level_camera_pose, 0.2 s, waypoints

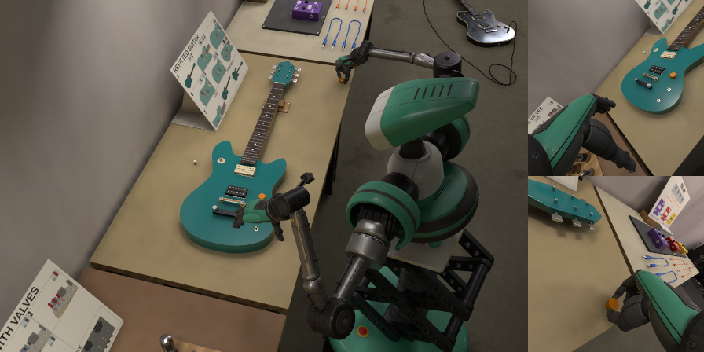R 293 1382 1818, 2 100 1, -48 0 88, 9, tips 15 30 124, 15 63 125, 7 44 70, -10 40 62, -21 39 56. L -38 1142 862, 0 100 0, 83 0 -55, 96, tips 15 12 123, 21 -106 124, 4 -106 125, -13 -107 122, -28 -104 102. Base. Camera 1400, -2 74 68, 100 3 0
R573846705502600501452500588009t500500500i500500500m500500500r500500500l500500500 L491786465500600500583500445096t500500500i500500500m500500500r500500500l500500500 B500500500

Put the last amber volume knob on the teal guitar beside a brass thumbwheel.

R573846705502600501452500588000t501508498i502492498m500500497r500500497l501501498
